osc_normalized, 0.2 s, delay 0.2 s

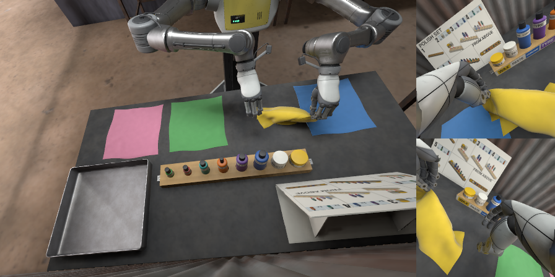R 635 -47 122, 2 9 -100, 100 1 2, 44, tips 14 21 134, 25 81 135, 6 81 135, -12 81 131. L 681 164 96, 2 -8 -100, -100 0 -2, 0, tips 19 -53 130, 18 -65 135, 5 -59 132, -11 -58 131. Base. Camera 1118 -180 759, -50 -8 -86, 6 99 -12

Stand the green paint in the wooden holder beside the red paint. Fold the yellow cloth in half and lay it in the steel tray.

[0.000, 0.000, 0.000, 0.000, 0.000, 0.000, 0.15, 0.000, 0.000, 0.000, 0.000, 0.000, 0.000, 0.000, 0.000, 0.000, 0.000, 0.000, 0.000, 0.057, 0.012, -0.044, -0.010, -0.004, -0.050, 1.00, 0.000, 0.000, 0.000, 0.000, 0.000, 0.000, 0.000, 0.000, 0.000, 0.000, 0.000, 0.000, 0.000, 0.000, 0.000]
